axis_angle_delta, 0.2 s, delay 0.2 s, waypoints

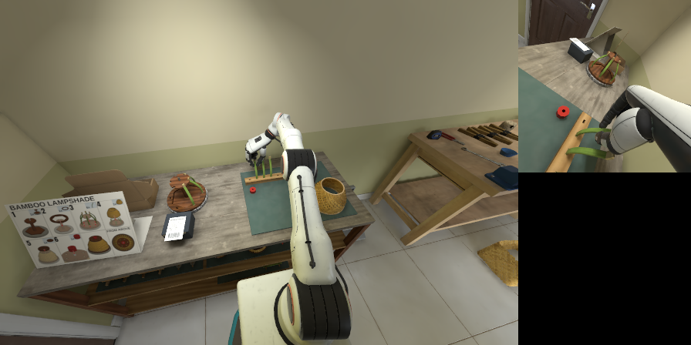R 777 14 126, 2 4 -100, -1 100 4, 0, tips 21 52 177, 23 80 178, 9 62 101, -14 57 90, -30 56 81. Base. Camera 23 140 823, 69 -14 -71, -19 -98 0

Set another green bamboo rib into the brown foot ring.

position: 0.0 0.3 2.5; rotation: 0.12 0.09 0.99 0.5; thumb: 0.1 0.9 -0.3; index: 0.1 -0.8 -0.2; middle: 0.0 0.0 -0.6; ring: 0.0 0.1 -0.6; little: 0.0 0.2 -0.5
base: 0.0 0.0 0.0
